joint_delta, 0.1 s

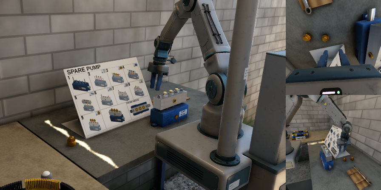R joints 19 36 3 98 10 49 -113, 567 -117 121, 0 16 -99, -100 1 1, 33. Torso joints 578. Base. Camera -537 845 587, 74 -59 -33, -61 -79 4

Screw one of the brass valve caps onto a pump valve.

R516576509429513498494500 B500500500
